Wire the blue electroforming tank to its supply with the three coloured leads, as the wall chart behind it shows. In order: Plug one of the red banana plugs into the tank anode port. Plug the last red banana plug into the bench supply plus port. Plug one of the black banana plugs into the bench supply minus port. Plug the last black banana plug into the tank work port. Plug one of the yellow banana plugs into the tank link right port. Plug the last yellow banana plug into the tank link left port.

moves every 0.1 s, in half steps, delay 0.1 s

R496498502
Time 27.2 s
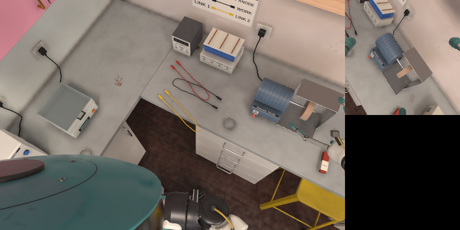C567 R608719328503563577600493501175t500404700i583548700m417548700e581709194

B504501500
B515504500
B530508500
B542512500
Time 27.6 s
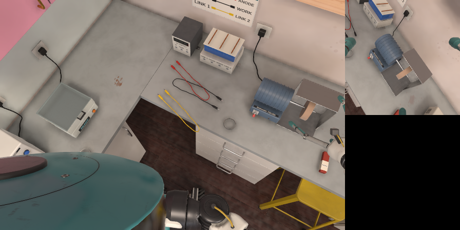C567 R608719331503563578600493501175t500404700i583548700m417548700e580709197

B551515499
B555516499
B555515500
R500498500 B550514500
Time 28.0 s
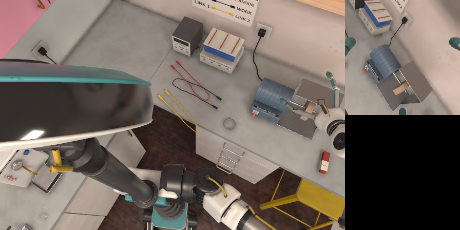C567 R603719356503563577600493501175t500404700i583548700m417548700e576709218

B541511500
B528507500
B513503500
hold
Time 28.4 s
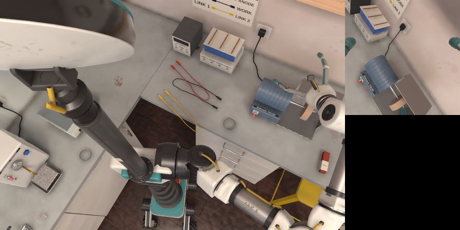C567 R601719373503564577600493501175t500404700i583548700m417548700e574710237

hold
hold
hold
hold
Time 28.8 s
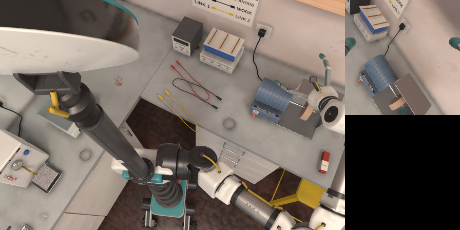C567 R602720371503563578600493501175t500404700i583548700m417548700e574710238

hold
hold
hold
hold
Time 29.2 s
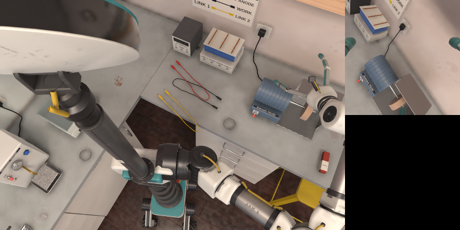C567 R601719371503563577600493501175t500404700i583548700m417548700e574710237

R483506517506502504500t500501500i499499500m501499500
R465516535511502509500t500507500i494497500m506497500
R447528556517504515500t500512500i490494500m510494500
R436534571522504520500t500511500i490495500m510495500
R425540580524504526500t500511500i491495500m509495500
